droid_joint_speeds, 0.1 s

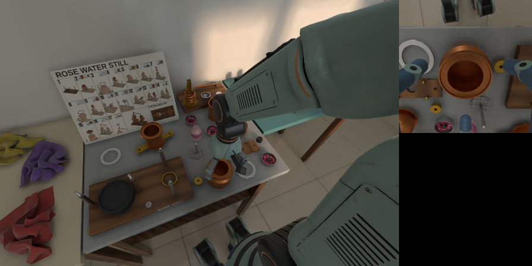R joints 9 -10 140 3 39 -61, 252 -42 107, 1 0 -100, 65 76 1, 108, tips 0 -62 146, 54 31 147, -54 31 147. Torso joints 184. Base. Camera 42 170 627, 53 -33 -78, -52 -85 0

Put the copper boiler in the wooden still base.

[-0.03, 0.23, 0.06, 0.01, -0.29, 0.01, 0.29, 0.000, 0.086, -0.007, -0.046, -0.034, -0.003, 0.046, -0.034, -0.003, 0.000, 0.000, 0.000, 0.00]
